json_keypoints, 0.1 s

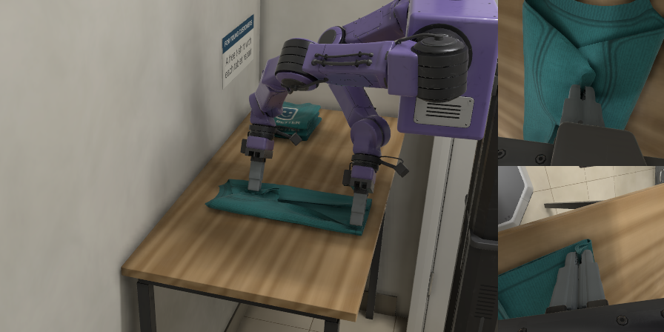R 195 68 25, 4 57 -82, 6 82 57, 5. L 460 -27 33, 3 43 -90, -7 -90 -43, 4. Base. Camera 144 1452 842, 20 -87 -45, -97 -22 1
{"right": {"points": [189.9, 0.5, 123.5, 194.1, 58.2, 17.6, 195.7, 78.4, 31.6]}, "left": {"points": [456.3, -78.9, 141.2, 459.6, -37.7, 28.0, 461.1, -16.5, 38.2]}, "base": [0.0, 0.0, 0.000]}

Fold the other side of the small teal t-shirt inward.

{"right": {"points": [189.8, 1.5, 123.6, 194.0, 58.2, 17.1, 195.6, 79.7, 31.8]}, "left": {"points": [456.4, -78.9, 141.1, 459.8, -35.9, 28.7, 461.2, -17.9, 37.4]}, "base": [-0.1, 0.0, 0.000]}
